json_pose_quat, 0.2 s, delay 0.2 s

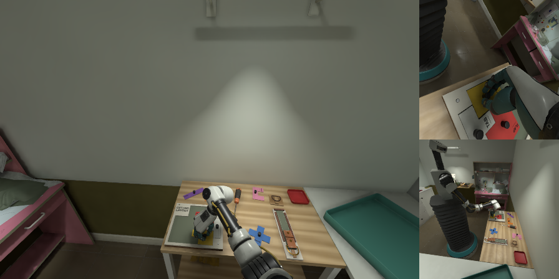R 468 -265 34, 4 -7 -100, 4 100 -7, 10, tips 15 33 124, 24 56 125, 6 58 125, -10 41 60, -22 41 54. Base. Head -31 29. Camera 70 -51 777, 75 -45 -48, -52 -86 0
{"arm": {"position": [0.468, -0.265, 0.034], "rotation": [0.021, 0.019, 0.999, -0.034], "gripper": 0.010, "thumb": [0.015, 0.033, 0.124], "index": [0.024, 0.056, 0.125], "middle": [0.006, 0.058, 0.125], "ring": [-0.010, 0.041, 0.060], "little": [-0.022, 0.041, 0.054]}, "base": [0.000, 0.000, 0.000], "head": [-0.542, 0.499]}

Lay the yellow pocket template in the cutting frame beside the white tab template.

{"arm": {"position": [0.466, -0.269, 0.050], "rotation": [0.021, 0.032, 0.999, -0.034], "gripper": 0.028, "thumb": [0.015, 0.025, 0.124], "index": [0.024, 0.069, 0.125], "middle": [0.006, 0.068, 0.125], "ring": [-0.010, 0.040, 0.063], "little": [-0.022, 0.040, 0.057]}}
